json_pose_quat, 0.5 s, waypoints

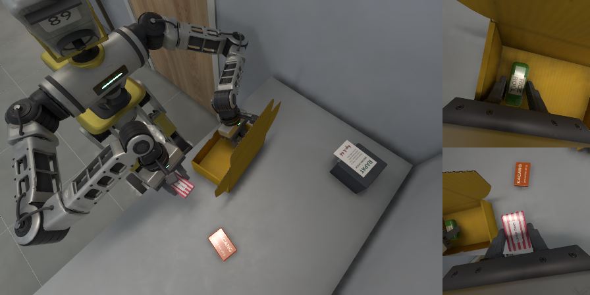R 449 -94 164, 31 2 -95, 7 -100 0, 45. L 463 185 20, 33 2 -94, 7 -100 0, 41. Base. Camera 683 -156 785, -31 32 -90, 77 63 -4
{"right": {"position": [0.449, -0.094, 0.164], "rotation": [0.005, -0.987, -0.033, -0.158], "gripper": 0.045}, "left": {"position": [0.463, 0.185, 0.020], "rotation": [0.005, -0.985, -0.034, -0.167], "gripper": 0.041}, "base": [0.000, 0.000, 0.000]}

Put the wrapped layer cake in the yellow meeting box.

{"right": {"position": [0.468, 0.039, 0.123], "gripper": 0.042}, "left": {"position": [0.461, 0.194, 0.138], "rotation": [-0.009, -0.985, 0.039, -0.169]}}
